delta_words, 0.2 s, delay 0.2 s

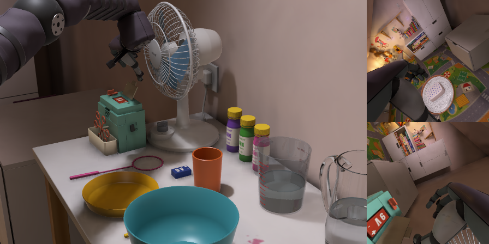R -157 502 1546, 19 83 52, -63 -30 71, 40, tips 15 2 139, 15 81 141, 7 35 80, -9 32 70, -22 32 62. L -791 357 1160, 0 100 0, 45 0 -89, 114, tips 15 24 137, 21 -109 141, 4 -109 141, -13 -110 136, -28 -111 118. Camera 1421, -1 40 92, 100 2 0

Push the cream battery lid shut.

R left 26 up 2 near 16 tipaway 0i500500500m500500500r500500499l500500500 L right 0 tipaway 0
